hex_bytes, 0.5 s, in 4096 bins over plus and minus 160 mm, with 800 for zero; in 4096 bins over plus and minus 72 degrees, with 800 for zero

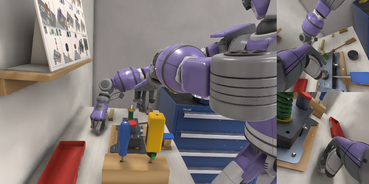R -144 407 726, 0 100 1, -16 1 -99, 4, tips 17 32 106, 18 60 108, 6 44 70, -10 41 62. L 46 239 629, 0 100 0, 54 0 -84, 20, tips 15 -29 125, 24 -64 126, 6 -64 125, -10 -40 66. Base. Camera 403, 2 26 96, 100 -9 0

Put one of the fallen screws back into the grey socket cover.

7606B28037F280498AF7F800800800800800800800800800800800800800800800800800800CC4800800800800800800800800800800800800800800800
